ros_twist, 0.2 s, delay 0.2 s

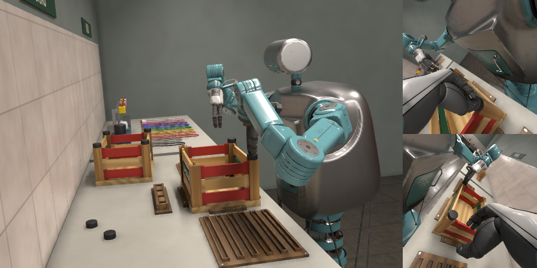R 340 -206 1072, 0 0 -100, 29 96 0, 48, tips 15 15 124, 21 78 125, 4 78 125. L 304 134 1036, 1 0 -100, 25 97 0, 7, tips 15 -36 125, 21 -57 126, 4 -57 126. Base. Camera 659 1330 1338, -16 -97 -19, -98 17 -5

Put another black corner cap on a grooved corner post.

right_twist: {linear: {x: 0.000, y: 0.000, z: 0.000}, angular: {x: 0.00, y: 0.00, z: 0.00}}
right_gripper: {position: 0.048}
right_thumb: {thumb_x: 0.000, thumb_y: 0.000, thumb_z: 0.000}
right_index: {index_x: 0.000, index_y: 0.000, index_z: 0.000}
right_middle: {middle_x: 0.000, middle_y: 0.000, middle_z: 0.000}
left_twist: {linear: {x: 0.017, y: 0.035, z: 0.088}, angular: {x: -0.01, y: 0.00, z: 0.30}}
left_gripper: {position: 0.023}
left_thumb: {thumb_x: 0.001, thumb_y: 0.058, thumb_z: -0.005}
left_index: {index_x: 0.000, index_y: -0.054, index_z: 0.001}
left_middle: {middle_x: -0.001, middle_y: -0.059, middle_z: -0.001}
cmd_vel: {linear: {x: 0.000, y: 0.000}, angular: {z: 0.00}}
